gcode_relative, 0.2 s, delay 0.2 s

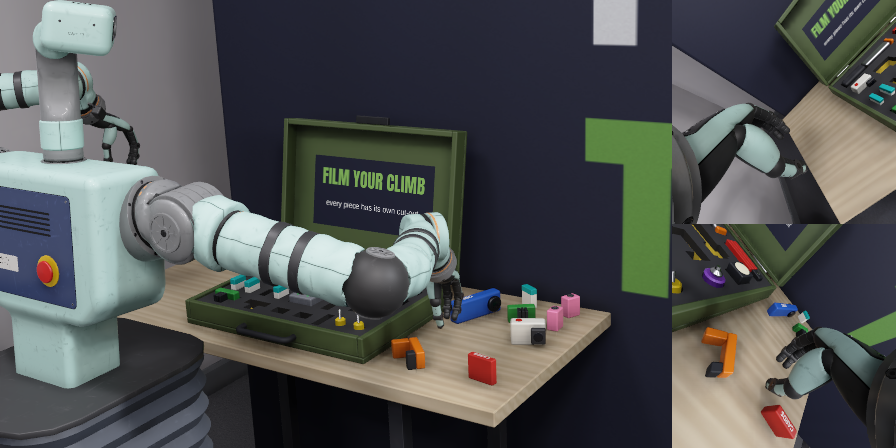R 445 -418 96, 1 1 -100, 99 12 1, 26, tips 12 20 104, 18 59 105, 3 59 105. L 415 312 311, 0 0 -100, -100 0 0, 44, tips 13 -11 105, 18 -68 106, 3 -68 106. Base. Camera -1005 -1298 780, 76 58 -29, 59 -81 -6

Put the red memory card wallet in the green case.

T1 G91 G1 X-3.6 Y-25.9 Z-11.2 A-0.2 B-0.1 C-5.0 S26.5
T2 G91 G1 X0.0 Y0.0 Z0.0 A0.0 B0.0 C0.0 S44.4
